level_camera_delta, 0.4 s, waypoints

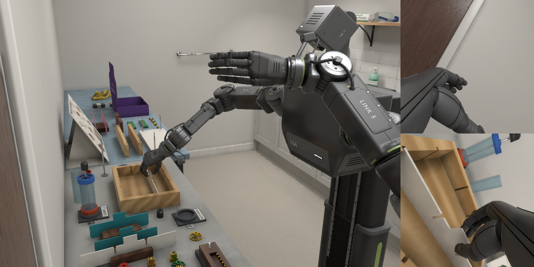R -199 599 1298, -19 88 43, -93 -3 -36, 18, tips 12 24 105, 19 54 105, 5 55 106, -8 33 55, -18 33 50. L 56 101 741, -80 15 58, 60 30 74, 81, tips 13 10 103, 18 -89 104, 3 -89 105, -11 -90 102, -24 -88 86. Base. Camera 1535, 0 32 95, 100 0 0

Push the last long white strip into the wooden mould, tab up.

R500471489500495500501t500500500i500500500m500500500r500500500l499500499 L500500500500500500500 B500500500
